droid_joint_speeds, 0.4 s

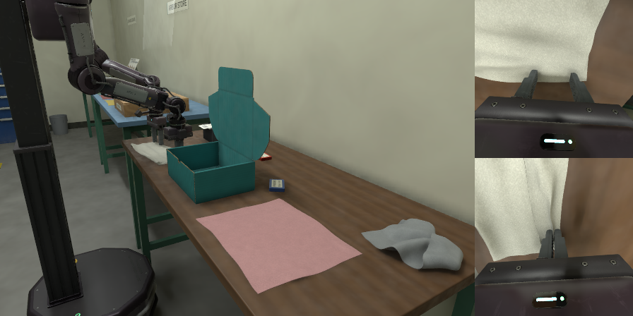R joints -2 -9 -17 72 28 -70 72, 405 -89 14, 1 0 -100, 99 14 1, 2. L joints 19 26 -52 76 -57 -52 111, 375 131 20, -1 0 -100, -18 98 0, 56. Torso joints 945. Base. Camera -10 -1341 446, 46 83 -33, 87 -49 0

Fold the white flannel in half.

[0.00, 0.00, 0.00, 0.00, 0.00, 0.00, 0.00, 0.99, 0.01, -0.02, -0.03, -0.06, 0.06, 0.03, -0.05, 0.49, 0.000, 0.000, 0.000, 0.000]
